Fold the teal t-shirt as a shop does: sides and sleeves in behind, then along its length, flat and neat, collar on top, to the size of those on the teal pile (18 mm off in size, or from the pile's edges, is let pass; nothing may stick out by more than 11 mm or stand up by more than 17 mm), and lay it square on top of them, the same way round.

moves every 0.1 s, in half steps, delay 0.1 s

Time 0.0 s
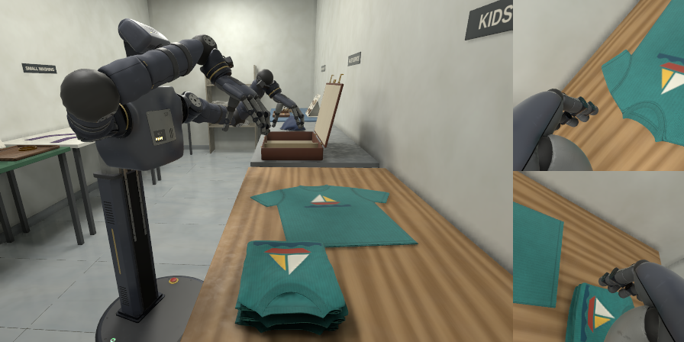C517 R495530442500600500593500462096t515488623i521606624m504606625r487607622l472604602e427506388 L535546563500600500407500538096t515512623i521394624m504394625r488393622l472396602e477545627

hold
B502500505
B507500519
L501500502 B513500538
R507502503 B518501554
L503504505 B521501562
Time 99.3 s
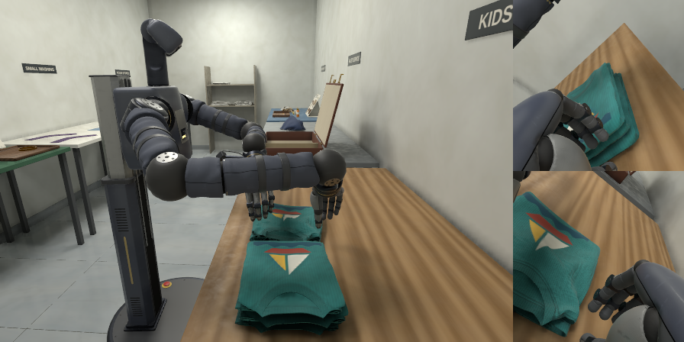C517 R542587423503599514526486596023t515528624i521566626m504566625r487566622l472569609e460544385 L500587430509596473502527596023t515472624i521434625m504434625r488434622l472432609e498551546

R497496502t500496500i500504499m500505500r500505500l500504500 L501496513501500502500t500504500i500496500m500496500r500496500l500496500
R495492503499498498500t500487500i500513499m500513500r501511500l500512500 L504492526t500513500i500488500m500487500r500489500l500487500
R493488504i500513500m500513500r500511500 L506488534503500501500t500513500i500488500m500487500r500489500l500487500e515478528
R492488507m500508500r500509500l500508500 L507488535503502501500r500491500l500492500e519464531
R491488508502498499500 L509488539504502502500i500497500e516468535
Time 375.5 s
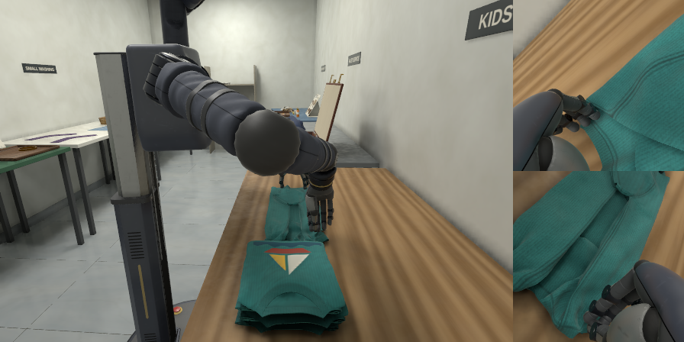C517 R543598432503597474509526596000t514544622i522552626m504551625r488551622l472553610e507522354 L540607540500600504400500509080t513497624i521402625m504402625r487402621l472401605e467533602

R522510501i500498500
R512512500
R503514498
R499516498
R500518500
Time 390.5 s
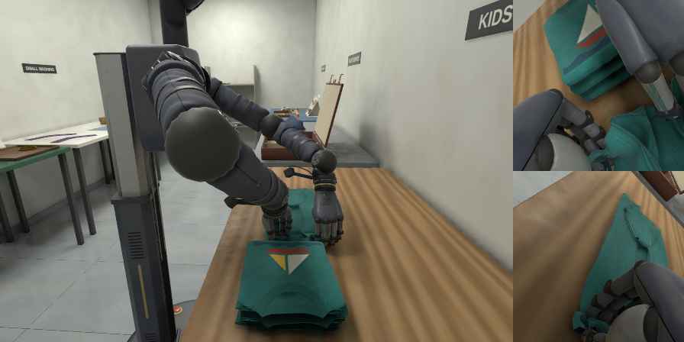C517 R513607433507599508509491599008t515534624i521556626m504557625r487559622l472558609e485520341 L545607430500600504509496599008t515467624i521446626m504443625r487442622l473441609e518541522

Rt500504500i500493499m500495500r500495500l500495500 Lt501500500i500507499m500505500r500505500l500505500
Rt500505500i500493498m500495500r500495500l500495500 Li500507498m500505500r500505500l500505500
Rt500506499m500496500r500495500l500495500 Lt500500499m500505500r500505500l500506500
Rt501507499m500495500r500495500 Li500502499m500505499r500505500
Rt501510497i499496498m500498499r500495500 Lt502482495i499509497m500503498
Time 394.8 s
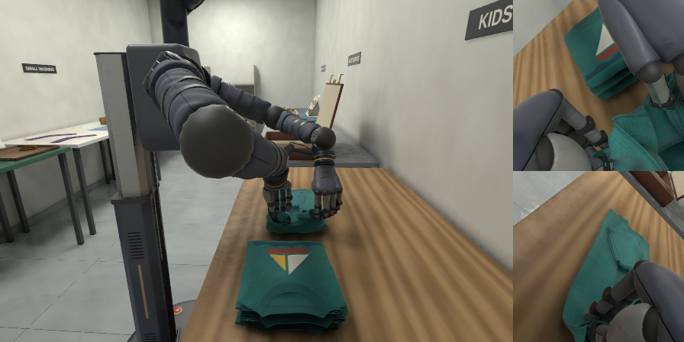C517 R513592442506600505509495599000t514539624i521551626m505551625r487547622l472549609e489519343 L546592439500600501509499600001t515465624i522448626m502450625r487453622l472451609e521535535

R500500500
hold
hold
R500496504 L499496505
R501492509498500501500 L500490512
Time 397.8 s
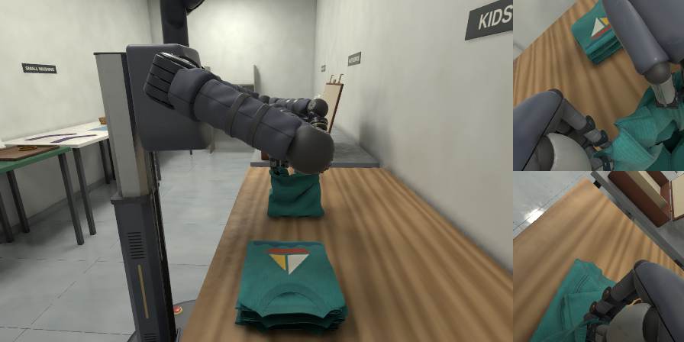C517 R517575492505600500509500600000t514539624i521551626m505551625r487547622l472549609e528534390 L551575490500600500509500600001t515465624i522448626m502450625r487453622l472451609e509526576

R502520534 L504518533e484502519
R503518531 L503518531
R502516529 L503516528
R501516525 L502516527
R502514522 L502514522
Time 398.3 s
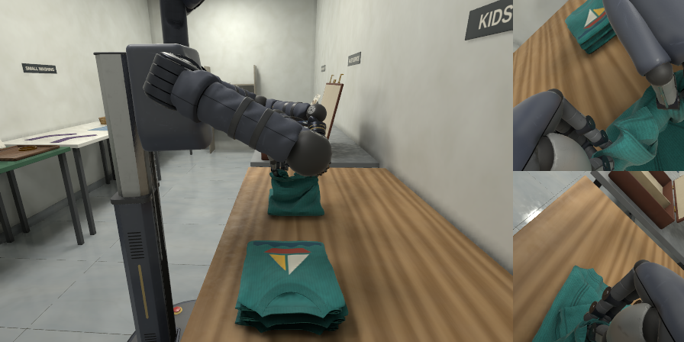C517 R518580501505600500509500600000t514539624i521551626m505551625r487547622l472549609e529537398 L552580498500600500509500600001t515465624i522448626m502450625r487453622l472451609e505528580

R502508515 L501508513
hold
L498500501
R499500498
hold
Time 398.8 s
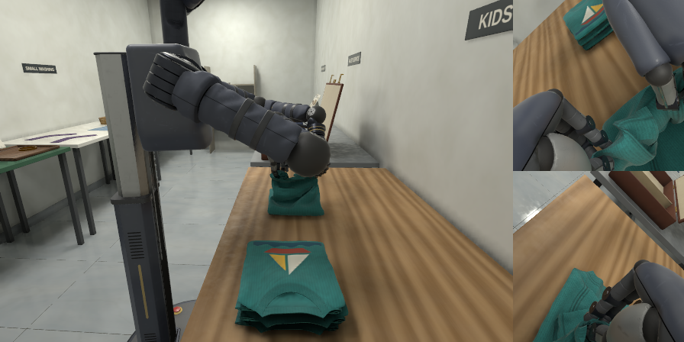C517 R518581503505600500509500600000t514539624i521551626m505551625r487547622l472549609e529538400 L552581500500600500509500600001t515465624i522448626m502450625r487453622l472451609e504528581

hold
R500502507 L501502506
R501504513 L501504513
R500504519 L503506520
R502506522 L502506522
R502510522e505500523 L502510522
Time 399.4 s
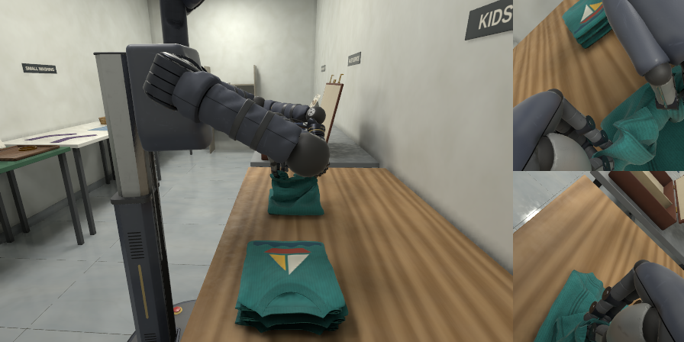C517 R518581505505600500509500600000t514539624i521551626m505551625r487547622l472549609e529539402 L552582502500600500509500600001t515465624i522448626m502450625r487453622l472451609e503528582

R501512521 L503512520499500498500
R501516518 L501516518
R500520516 L501520518
R500524516 L500526516
R502528515 L501528513
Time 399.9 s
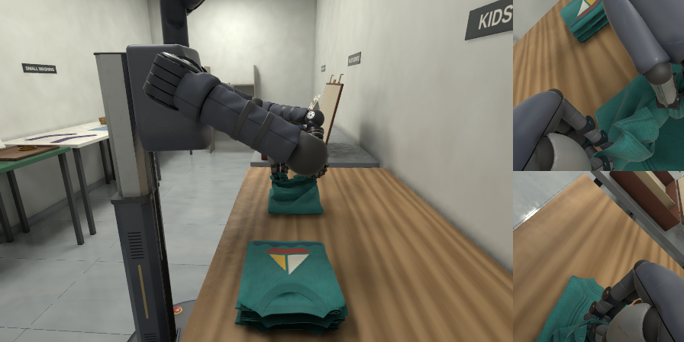C517 R519586511505600500509500600000t514539624i521551626m505551625r487547622l472549609e529541408 L553586508500600500509500600001t515465624i522448626m502450625r487453622l472451609e500530584

R501530513 L503528512
R501528513 L502528515
R501526513 L501526513
R501524513 L501524513e498502501
R500522512 L500520512
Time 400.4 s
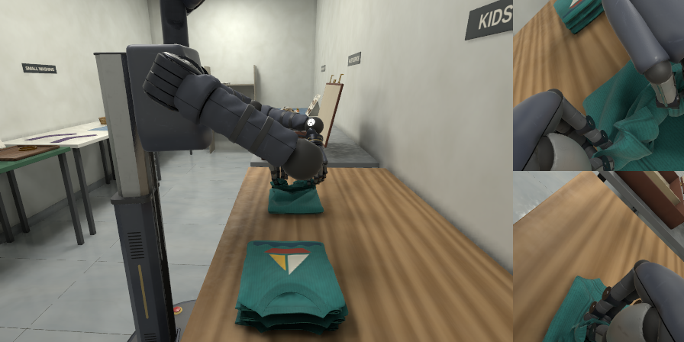C517 R519593514505600500509500600000t514539624i521551626m505551625r487547622l472549609e528544411 L553593511500600500509500600001t515465624i522448626m502450625r487453622l472451609e498533584

R500518512 L500518512
R501516509 L502516511
R500512507 L501514509
R500508504
hold
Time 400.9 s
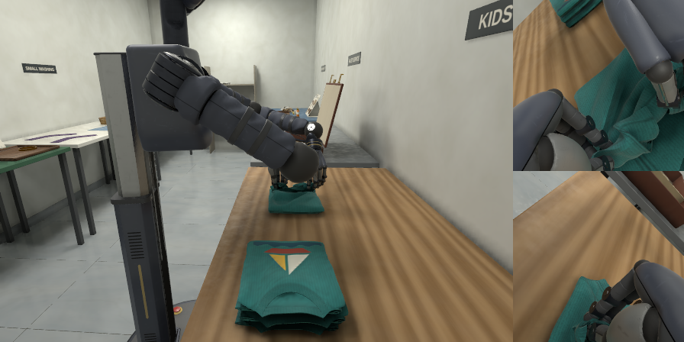C517 R520598517505600500509500600000t514539624i521551626m505551625r487547622l472549609e526546414 L553598514500600500509500600001t515465624i522448626m502450625r487453622l472451609e498534584

hold
hold
R499502503 L500504500
R500506507 L501506502
R499510510 L501510502
R500510512 L501510502
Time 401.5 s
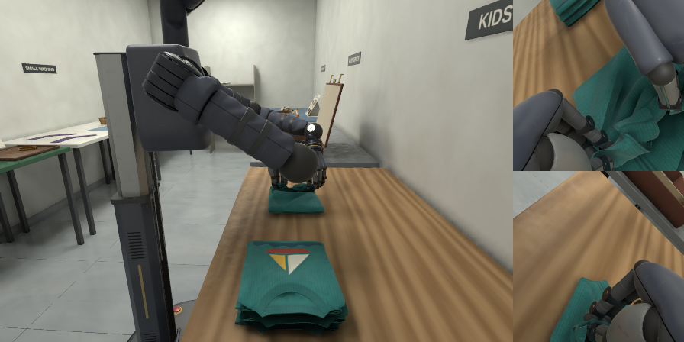C517 R519599518505600500509500600000t514539624i521551626m505551625r487547622l472549609e526547415 L553599515500600500509500600001t515465624i522448626m502450625r487453622l472451609e497534584

R501510513 L499510503
R501510513 L499510503
R501510509 L499510503
R500508507 L501508502
R500504504
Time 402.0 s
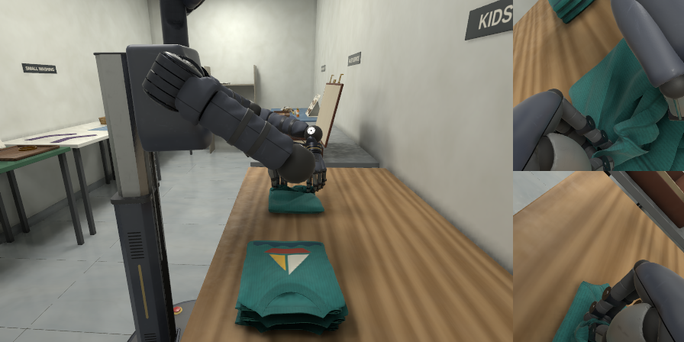C517 R520602521505600500509500600000t514539624i521551626m505551625r487547622l472549609e525548418 L553602515500600500509500600001t515465624i522448626m502450625r487453622l472451609e497535584

L500502500
hold
hold
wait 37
R500500504t506537480i498479489 L500502504t505462482
R500502507t505526488i499488494m500496497r500506501l499505501 L500502507t503473489i498515493m502504497r500495501l499495501
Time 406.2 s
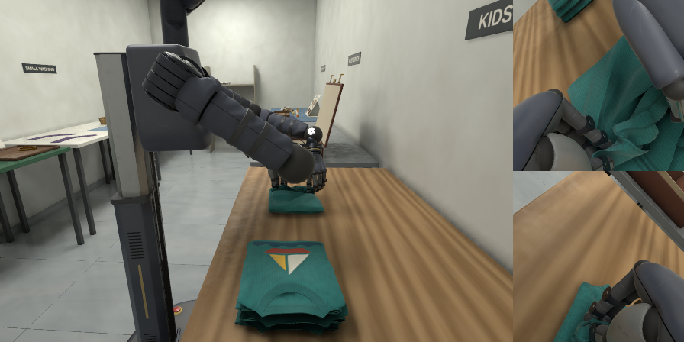C517 R520602522505600500509500600000t514540624i521551626m505551625r487547622l472549609e525548419 L554602516500600500509500600001t515465624i522448626m502450625r487453622l472451609e497535584

R501502509t502503497i500505499m499509499r499514501l499512501 L501502509t501495498i499497499m502490500r500490500l498487501
R501502509t501486500i500517500m500514500r499521500l500518500 L501502509t500511500i499485499m502486500r499482500l500481500
R500500507t501481501i499518500m500514500r500517499 L502502511t500514500i499483499m502486499r500485500
R500500507i499514500m500512501 L501502509t500515500i499484498m501487500r501491499l501493499
R501502509t500493501i500505500r501504500l501506500 L501500509t500506500i500494499m500493500r501493500l501494499
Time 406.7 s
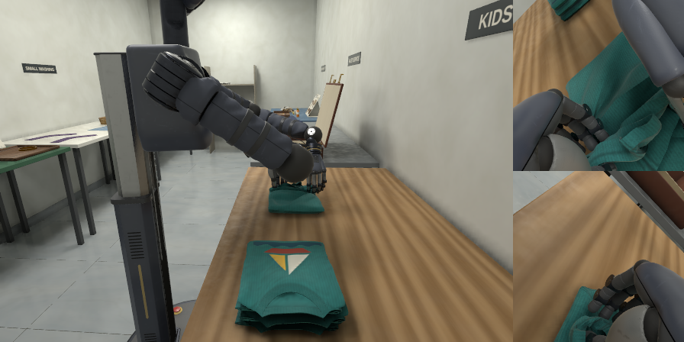C517 R520602524505600500509500600029t515525624i521570626m504567625r487569621l472568609e525549421 L554603518500600500509500600029t515476624i521431625m504433625r487434622l472432610e496535584

R501502509 L501500509t500501500i500499500
R500500507i500499500 L501500509t500498500
R500500507 L501502509t500494500i500499501r500503500l500503500
R502502511 L502502511t501489499i500501500m500502500
R501502513 L502500515t501485497i500505499m500503499
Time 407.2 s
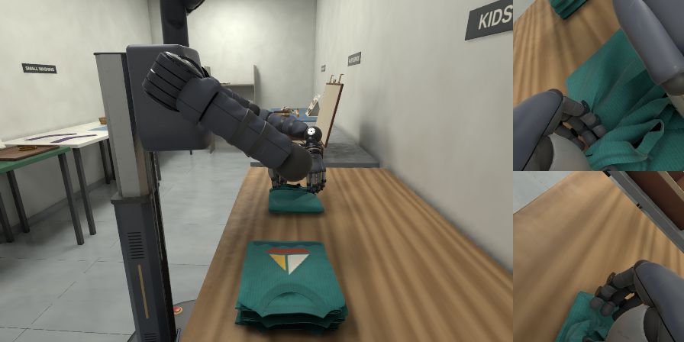C517 R520603527505600500509500600032t515523625i521570625m504570625r488570622l472572610e524549423 L554603521500600500509500600028t515472624i521429625m504431625r488432622l472430609e496535585

R499500514 L501498518t501489497m500504499r500502500l500502500
R499498514 L500500516t500497499i500502500m500503500r500502500l500502500
R501498513 L502500515t500503501r500502500l500503500
R501500513 L502500515t499505502i500499501m500500501r500502500
R502500515 L503500517i500499500
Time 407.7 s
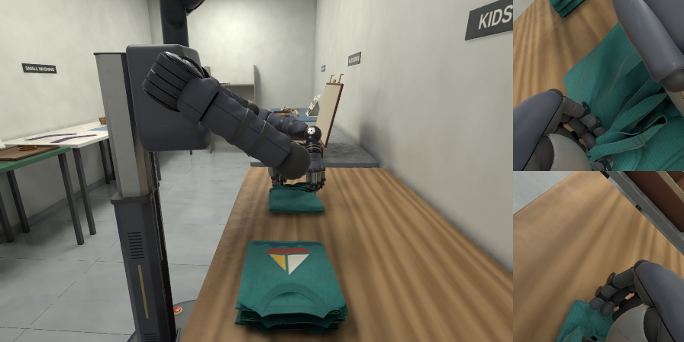C517 R520603530505600500509500600032t515523625i521570625m504570625r488570622l472572610e524549426 L555603525500600500509500600017t516465622i521432625m504434625r488435622l472433609e495535586

R501498513 L502498515t500503501r500502500l500501500
R500490512 L501490513t500502501m500501500l500502500
R501480509e508484509 L499480510
R501474506 L501474509t500501500
R500474504 L501474509t500501500
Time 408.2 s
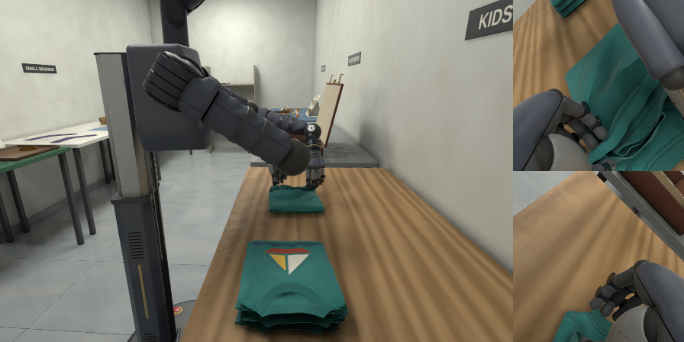C517 R521600534506600500509500600032t515523625i521570625m504570625r488570622l472572610e525547430 L555600528500600500509500600021t515469624i521431625m504435625r488437622l472436609e494534588

R499476505 L501474509t500507500i500499500m500495500r500492500l500492500
R500474507 L501474509
R499466503 L503468505e502480508
R498460497 L503462501
R497458495 L503456498
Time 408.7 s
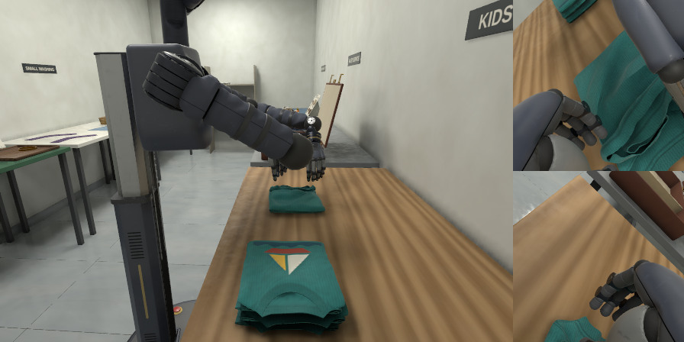C517 R520592535505600500509500600032t515523625i521570625m504570625r488570622l472572610e526544431 L556592530500600500509500600030t515475624i521431625m504430625r488430622l472428609e493530590

R497458495 L502456499
R497458495 L503456501
R497460495 L502462499
R496474498 L502476499
hold
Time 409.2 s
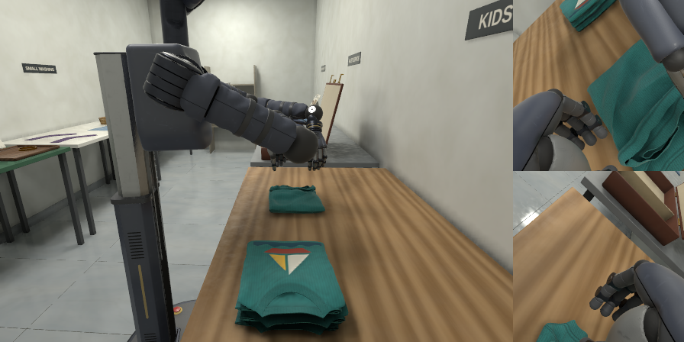C517 R520581533506600500509500600032t515523625i521570625m504570625r488570622l472572610e529539430 L556581530500600500509500600031t515476624i521431625m504430625r488429622l472428609e494525592

R500500500
L500500500
Rt500506500i500496500m500496500r500495500l500496500
R501498490498500501500t500507500i500495500m500495500l500495500
R501496478497500502500t500507500i500495500m500495500r500494500
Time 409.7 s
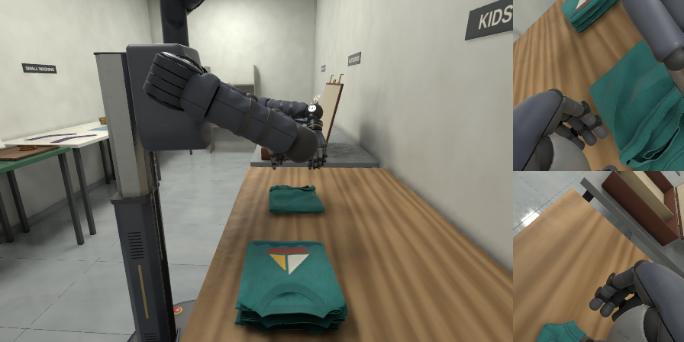C517 R520581533505600500509500600027t515526625i521568626m504568625r488568622l472570610e529539430 L556581530500600500509500600031t515476624i521431625m504430625r488429622l472428609e494525592

R500496469494500501500t500506500i500494500m500495500r500494500l500494500
R500496465494500501500t500506500i500495500m500495500r500494500l500494500
R502496461492500502500t500506500i500494500m500495500r500494500l500494500
R502498457492500502500t500506500i500494500m500495500r500494500l500494500
R503498454492500502500t500506500i500494500m500495500r500494500l500494500
